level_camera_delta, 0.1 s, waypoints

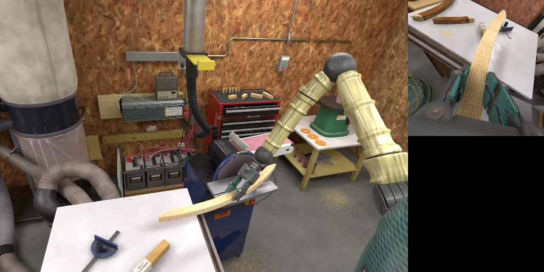R 200 819 868, -57 70 -42, -58 2 82, 38. Camera 1008, 4 51 86, 100 -7 0

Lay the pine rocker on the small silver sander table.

R570516607501518499462
